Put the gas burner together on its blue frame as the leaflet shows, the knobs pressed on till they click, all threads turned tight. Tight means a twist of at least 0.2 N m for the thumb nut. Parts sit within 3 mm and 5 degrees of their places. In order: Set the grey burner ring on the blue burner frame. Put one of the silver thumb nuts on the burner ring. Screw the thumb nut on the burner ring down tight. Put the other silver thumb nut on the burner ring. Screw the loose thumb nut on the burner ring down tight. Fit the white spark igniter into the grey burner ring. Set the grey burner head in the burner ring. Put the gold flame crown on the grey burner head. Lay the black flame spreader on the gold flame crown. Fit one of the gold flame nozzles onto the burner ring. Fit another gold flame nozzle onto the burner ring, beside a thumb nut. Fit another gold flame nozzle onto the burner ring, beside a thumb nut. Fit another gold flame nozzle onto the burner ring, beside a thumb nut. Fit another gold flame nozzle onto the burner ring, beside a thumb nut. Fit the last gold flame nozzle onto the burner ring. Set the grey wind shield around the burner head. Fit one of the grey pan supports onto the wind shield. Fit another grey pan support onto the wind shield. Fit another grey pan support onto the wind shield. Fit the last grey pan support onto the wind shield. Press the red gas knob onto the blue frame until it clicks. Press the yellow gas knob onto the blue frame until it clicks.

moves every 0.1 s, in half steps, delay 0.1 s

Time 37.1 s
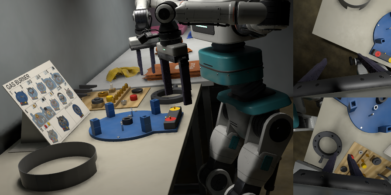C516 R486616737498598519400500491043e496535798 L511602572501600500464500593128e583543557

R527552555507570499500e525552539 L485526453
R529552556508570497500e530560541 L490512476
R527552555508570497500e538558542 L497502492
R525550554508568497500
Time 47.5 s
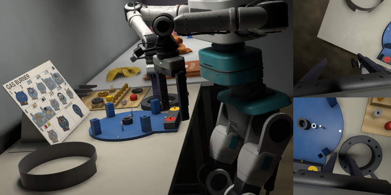C516 R494641703499600497517503599043e478547773 L507608561500600500463500593128e582545557

hold
R498516499501500498500
R498532499503500497500
R498538499
R500532500
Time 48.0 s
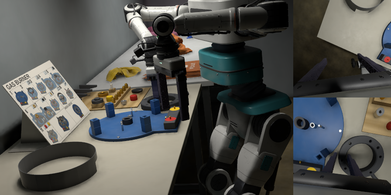C516 R494644703500600499517501599043e477549772 L507608561500600500463500593128e582545557

R500518500
R500506500
hold
R500500500500500500460
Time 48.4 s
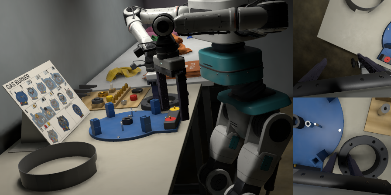C516 R494649703500600499517501599043e477551771 L507608561500600500463500593128e582545557

R500500500500500500460
R500500500500500500460
R501500498500500500469
R498496499
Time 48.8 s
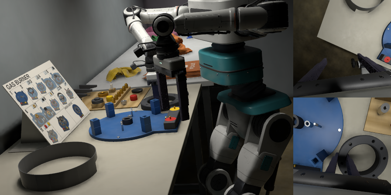C516 R494649703500600499518500598030e477551771 L507608561500600500463500593128e582545557

R498478499
R498454499
R499430502e509456510
R501408503e509446499
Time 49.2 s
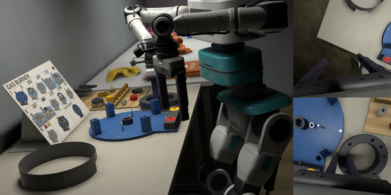C516 R494643703500600496517504598029e478550774 L507608562500600500463500593128e582545557

R500404500e510452498
R501414503e511456500
R501432503e509462499
R501448503e506472496
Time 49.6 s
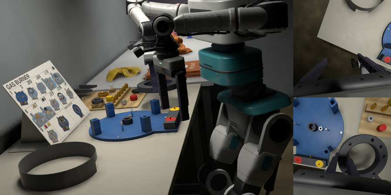C516 R494625703500600497517503598030e481541776 L507608561500600500463500593128e582545557

R499468502e502482490
Re498490488
hold
R501494503509500499500
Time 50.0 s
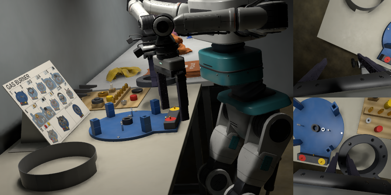C516 R493621703500600496517504598030e482538778 L507608561500600500463500593128e582545557

hold
R501494503512500498500
hold
hold
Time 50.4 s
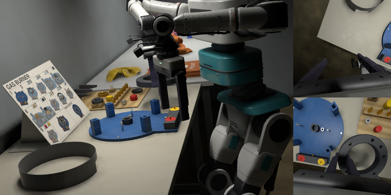C516 R493621703500600498517502599030e482537777 L507608561500600500463500593128e582545557

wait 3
R503492503
hold
R500492504509500499500
hold
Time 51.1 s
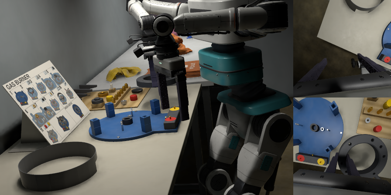C516 R494621703500600498517502599030e482537777 L507608561500600500463500593128e582545557

hold
R489492489507508499500
R472492473507516499500
R452492454507524499500
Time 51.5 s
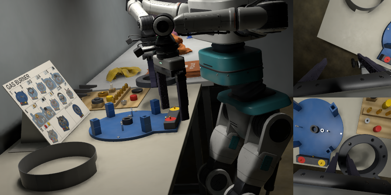C516 R492621701500600499521501598030e481537775 L507608562500600500463500593128e582545557

R436494440507530499500
R427494432507534499500e481498438
R424492428506536501500e484496435
R425490427506538501500e487498427
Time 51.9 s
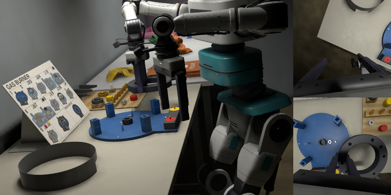C516 R478621688501600499544500590030e477538763 L507608561500600500463500593128e582545557

R425490425505538498500e490504422
R424492424505538498500e496506418
R421492425505538498500e502508414
R423492426505538498500e505514411
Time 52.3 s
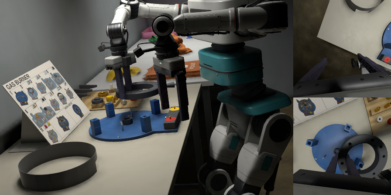C516 R461621671500600499568500573030e475540746 L507608561500600500463500593128e582545557

R426494429505536498500e511522409 Le501500503
R440512442505530498500e513530419
R455534457505522498500e515540435 Le501506503
R477542477503512497500e509534463
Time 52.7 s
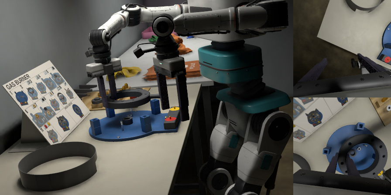C516 R446624656499600500584501554030e476545727 L507608561500600500463500593128e582544556

R493542495504504495500e504528484 Le501510503
R501518503e502510496
Re503506497
Le500498504
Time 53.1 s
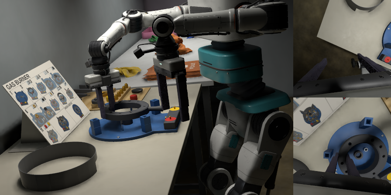C516 R444633654498600499586502551030e477552722 L507608561500600500463500593128e582545556

R505492504e504498495
Re502494501
hold
R505490504503500493500
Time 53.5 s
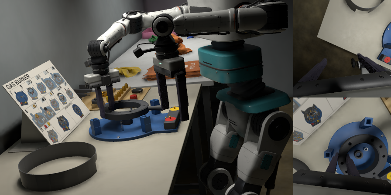C516 R444633654498600500586502551030e477553722 L507608561500600500463500593128e582545556

R506492502502500490500 Le497510501
R507498505502502486500
R508506506504502486500
R507512505502502490500
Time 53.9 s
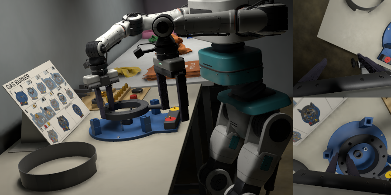C516 R444634655503600499586498550030e478555721 L507608561500600500463500593128e582546556

R507524503
R505534504503500493500
R503540503
R503530503504500500500
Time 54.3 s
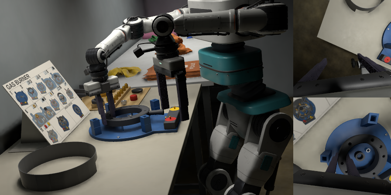C516 R444641655505600498586497550030e478559721 L507608561500600500463500593128e582546556

R501514503505500504500
R501498503504500502500
hold
hold
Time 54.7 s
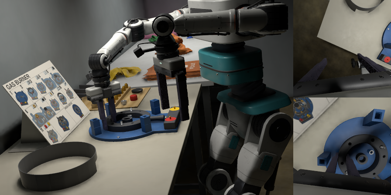C516 R444645655502600499586499550029e478561720 L507608561500600500463500593128e582546556

R502502501498500506511
hold
hold
hold
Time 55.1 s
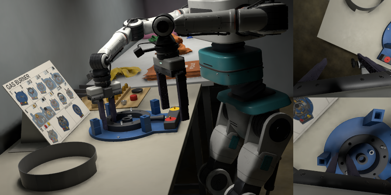C516 R444645655500600498587501550029e478561721 L507608561500600500463500593128e582546556

hold
hold
R499498502
R499474502
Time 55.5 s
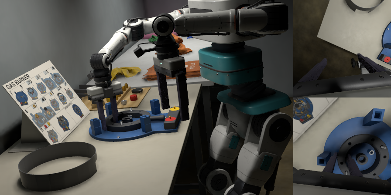C516 R444645655499600498586502550040e477561722 L507608561500600500463500593128e582546556

R502448505500498500497
R511428524500488500500
R523428549501478498500
R532458579501466498500
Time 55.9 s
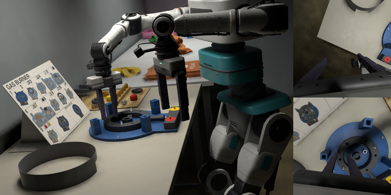C516 R446634658499600497583503555040e476555726 L507608561500600500463500593128e582546556

R539492597501458498500
R537512607503454499500
R532516609503454499500
R524520612501454498500
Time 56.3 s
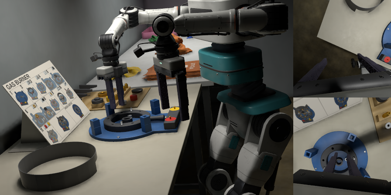C516 R453632679499600498562502578037e473550749 L507608561500600500463500593128e582546556

R517520614501452498500
R512518614503452499500
R506518613503454499500e534504595
R500518613503456499500e540504591
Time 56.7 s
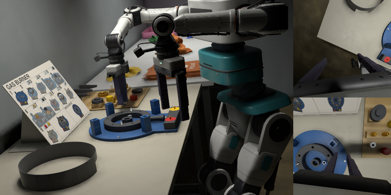C516 R456635704500600498531502595037e477551773 L507608561500600500463500593128e582546556

R495516613502456501500e545508584
R492516610502456501500e548508577
R489514602500460500500
R490510580500468500500
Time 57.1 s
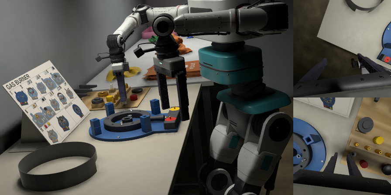C516 R455639728500600498499502600037e487552792 L507608561500600500463500593128e582546556

R494508556502478501500
R496504529502488501500
hold
hold
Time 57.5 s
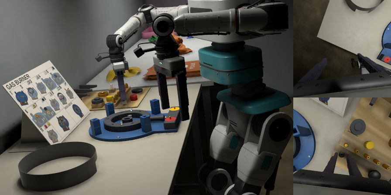C516 R453640738500600498485502599037e494554800 L507608561500600500463500593128e582546556

hold
R498500499
R498502499
R499514497501500498500
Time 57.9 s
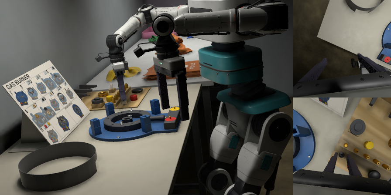C516 R453640738500600498485502599037e493554800 L507608561500600500463500593128e582546556

R500524496503500499500
R499528497
R500524500500500500462
R500514500
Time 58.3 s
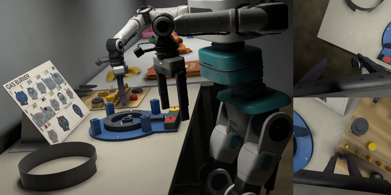C516 R453645738501600500485500599037e492555798 L507608561500600500463500593128e582546556

hold
hold
R503496499
R502478494500496500500
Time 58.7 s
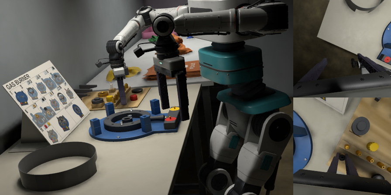C516 R453646737501600499485501599024e492556798 L507608561500600500463500593128e582546556

R502456486500488500500
R508452460500468500500
R517460435500446500500e474478465
R521474420500434500500
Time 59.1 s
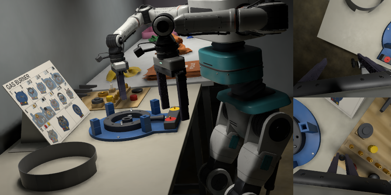C516 R455638732501600499468501595024e491554797 L507608561500600500463500593128e582546556

R521486415500430500500
R519490415500428500500
R516492416500428500500
R512492416498430499500
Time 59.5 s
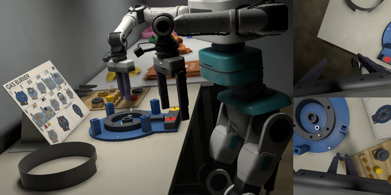C516 R459635713501600500424500565024e483551784 L507608561500600500463500593128e582546556

R509492417498430499500
R507490416498428499500e474492424
R505490417500428500500
R500490418499428502500
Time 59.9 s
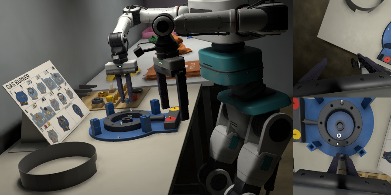C516 R461633695502600501401501517024e476550769 L507608561500600500463500593128e582546556

R500492419497428501500
R497492420498428499500
R492492421500428500500
R488490421499428502500
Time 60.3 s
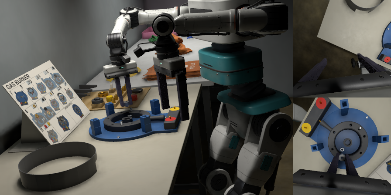C516 R461631677502600501407502463024e473551752 L507608561500600500463500593128e582546556

R487490423499428502500
R485492422499428502500
R483492423499428502500
R479494426500430500500
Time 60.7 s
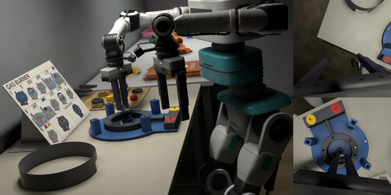C516 R458629660501600501439502421024e474552734 L507608561500600500463500593128e582546556

R481500431500436500500
R486510451499452502500
R489516469497470501500
R493514486497486501500
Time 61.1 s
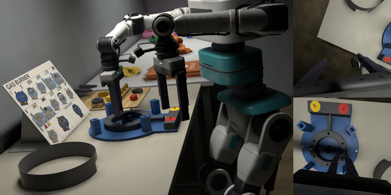C516 R455630647500600502476502403024e479555718 L507608561500600500463500593128e582546556

hold
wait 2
R500498500
hold
R499498497
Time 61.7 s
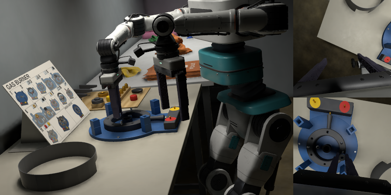C516 R455631646500600501480501402024e479556716 L507608561500600500463500593128e582546556

R499498497
hold
hold
R512508498
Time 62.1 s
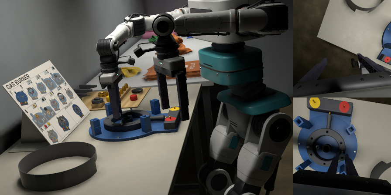C516 R454631646500600501480501402024e480556716 L507608561500600500463500593128e582546556

R519516495499500502500
R514520497
R506518501
R502520501500500500500
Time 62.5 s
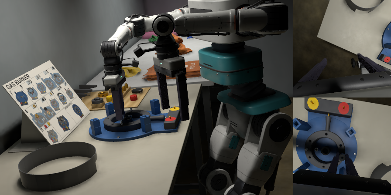C516 R457634645499600500480500402024e479557717 L507608561500600500463500593128e582546556

R500520500
R500512500
hold
hold
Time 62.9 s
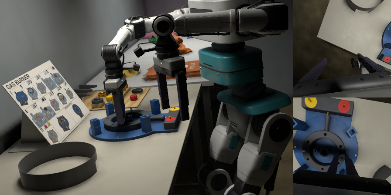C516 R457637646499600500480500402024e479559717 L507608561500600500463500593128e582546556

R500504500500544500500
R500504500500590500500
R500504500502606501500
R499504502500608500500
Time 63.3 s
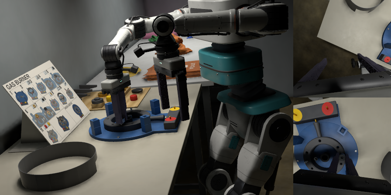C516 R457637645499600501442500419024e480559716 L507608561500600500463500593128e582546556

R501504503500608500500e500492496
R501504503500610500500
R503504503500610500500
R503504503501608498500
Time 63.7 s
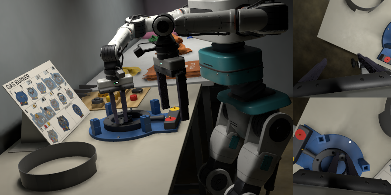C516 R457637645500600501401500486024e480557715 L507608561500600500463500593128e582546556

R505504504501608498500
R506504502501608498500
R506504502501610498500
R507504503501610498500
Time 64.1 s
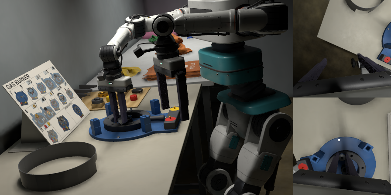C516 R457637645501600501421500561024e480557715 L507608561500600500463500593128e582546556

R508504501499608497500
R508504501499608497500
R509504499499608497500
R509504499499608497500
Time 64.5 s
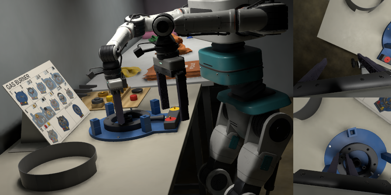C516 R456637646501600500490500599024e480556716 L507608561500600500463500593128e582546556

R510504498499608497500
R508504497498608499500
R508504497498608499500
R509504495498608499500
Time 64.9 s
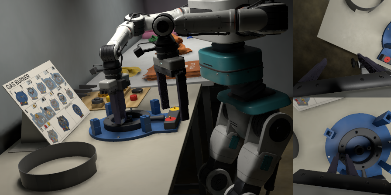C516 R457637646500600499565500576024e480555716 L507608561500600500463500593128e582546556

R507504494498608499500e502488501
R507504494498600499500e502490496
R505504493498564499500e502494496
hold
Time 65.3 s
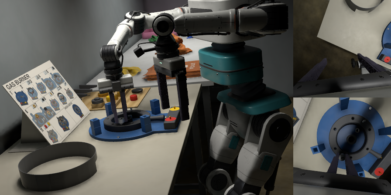C516 R457637646500600500599500513024e480553716 L507608562500600500463500593128e582546556

hold
hold
R505504493497500501512
hold
R505504493498500499500
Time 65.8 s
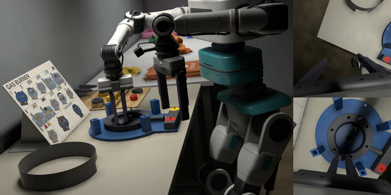C516 R457637646499600499600501508024e480552716 L507608562500600500463500593128e582546556

hold
hold
hold
R497500501500476500500
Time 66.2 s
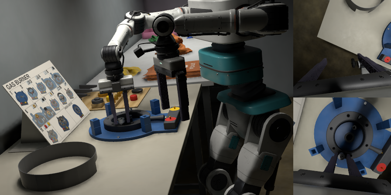C516 R458638645500600499600500508036e480553716 L507608561500600500463500593128e582546556

R498500499500432500500
R500500500500400500500
R502500501500390500500
R500500500500388500500
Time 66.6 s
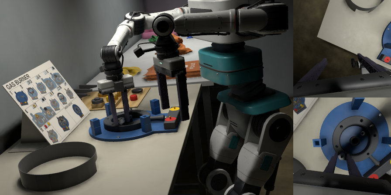C516 R457638645500600499587500550036e480554716 L507608561500600500463500593128e582546556

R500500500499388502500
R500498500499388502500
R499500502500388500500
R500500500500388500500
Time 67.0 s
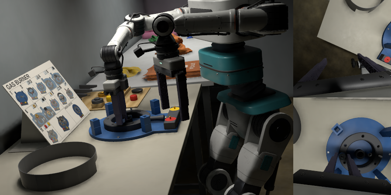C516 R457638645501600499521501598036e480555716 L507608561500600500463500593128e582546556

R501500498500388500500
R500500500500388500500
R499500502500388500500
R500498500499390502500
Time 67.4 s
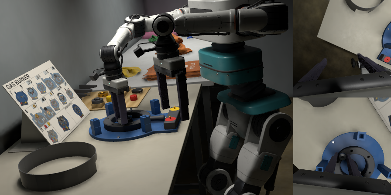C516 R457638646501600500441501581036e480557716 L507608561500600500463500593128e582546556

R500500500499390502500
R500500500500388500500
R498500499500388500500
R500500500500388500500
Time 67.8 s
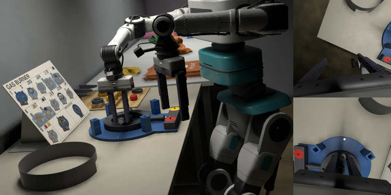C516 R457638646500600501401500511036e480558716 L507608561500600500463500593128e582546556

R499500502500388500500
R499500502500388500500
R500500500500388500500
R500500500500390500500
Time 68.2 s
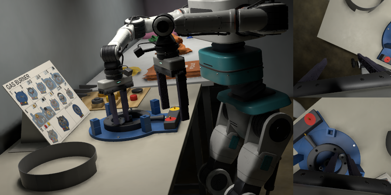C516 R457638646500600500426500433036e479559716 L507608561500600500463500593128e582546556

R498498499500390500500
R498498499502388501500
R500500500502388501500
R500500500500388500500
